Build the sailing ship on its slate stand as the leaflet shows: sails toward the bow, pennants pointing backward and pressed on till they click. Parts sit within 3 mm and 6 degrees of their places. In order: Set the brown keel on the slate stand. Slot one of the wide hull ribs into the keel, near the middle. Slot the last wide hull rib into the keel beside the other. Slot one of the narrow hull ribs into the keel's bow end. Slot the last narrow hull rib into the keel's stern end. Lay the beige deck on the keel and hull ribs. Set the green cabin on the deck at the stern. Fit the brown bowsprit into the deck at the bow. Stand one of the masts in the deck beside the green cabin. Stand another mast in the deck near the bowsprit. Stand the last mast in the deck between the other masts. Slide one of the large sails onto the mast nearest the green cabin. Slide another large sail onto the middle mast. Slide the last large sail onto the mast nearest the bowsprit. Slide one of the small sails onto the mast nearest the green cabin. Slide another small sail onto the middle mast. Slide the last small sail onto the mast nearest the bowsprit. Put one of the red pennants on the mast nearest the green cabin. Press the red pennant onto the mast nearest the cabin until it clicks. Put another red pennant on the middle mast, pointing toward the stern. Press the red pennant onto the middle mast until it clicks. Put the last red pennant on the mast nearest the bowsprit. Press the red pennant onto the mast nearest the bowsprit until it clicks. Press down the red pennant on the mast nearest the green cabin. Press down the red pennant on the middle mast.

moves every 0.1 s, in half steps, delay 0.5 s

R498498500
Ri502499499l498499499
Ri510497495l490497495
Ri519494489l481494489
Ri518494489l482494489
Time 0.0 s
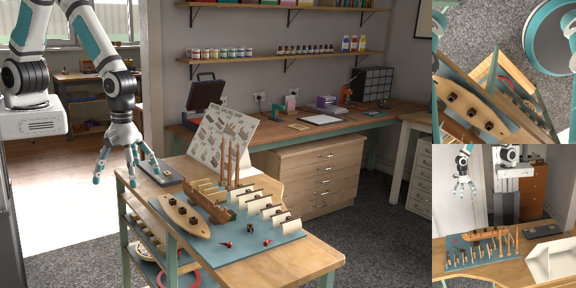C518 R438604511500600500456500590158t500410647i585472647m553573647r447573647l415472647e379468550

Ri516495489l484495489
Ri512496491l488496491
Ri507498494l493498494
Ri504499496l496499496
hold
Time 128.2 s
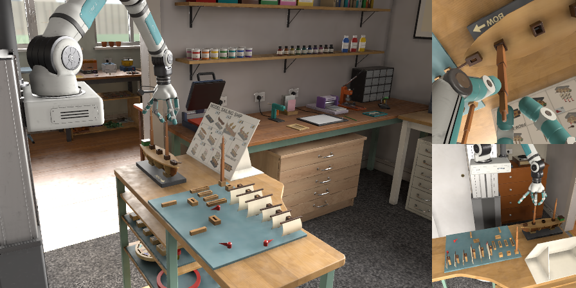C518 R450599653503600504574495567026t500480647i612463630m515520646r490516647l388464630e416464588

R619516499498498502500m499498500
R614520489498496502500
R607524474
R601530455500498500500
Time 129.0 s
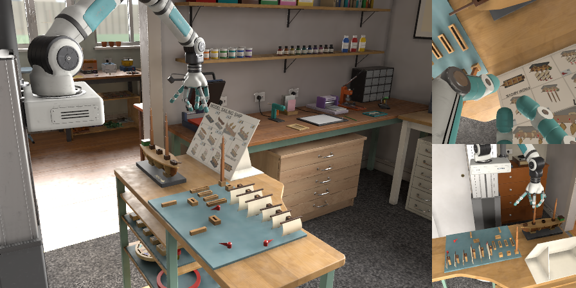C518 R483590653501600501572499569026t500479647i612463630m513517647r488517647l388464630e429468585

R533558469
R511540485
R503512494500498498500
hold
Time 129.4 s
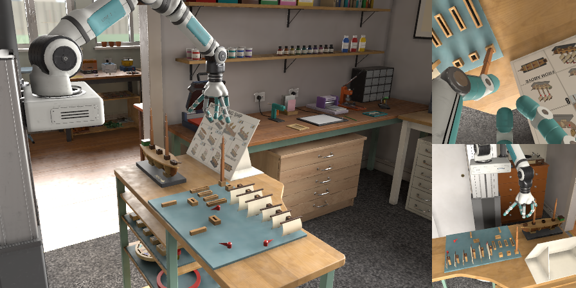C518 R504598641500600500572500570026t500479647i612463630m513517647r488517647l388464630e441477583

R498498498500500500500
R498498498
hold
R498502498
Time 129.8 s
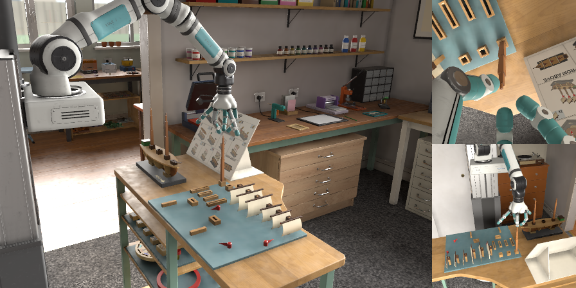C518 R510607636500600500571500570026t500479647i612463630m513517647r488517647l388464630e447484582

R498526498
R498552498
R500566496
R498564496
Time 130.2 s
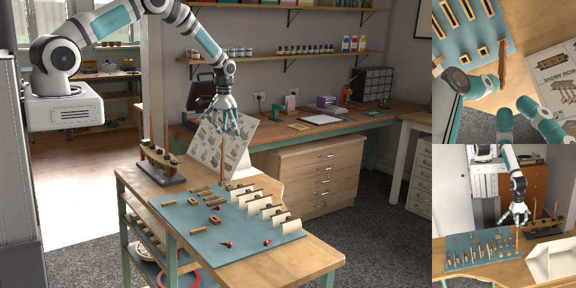C518 R510607636500600500571500570026t500479647i612463630m513517647r488517647l388464630e447484582

R498560496
R498556498
R498544498
R498528498
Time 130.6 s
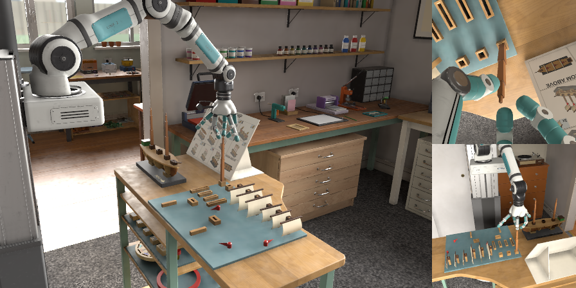C518 R510615636500600500571500570026t500479647i612463630m513517647r488517647l388464630e449487583

R498512496
hold
hold
hold
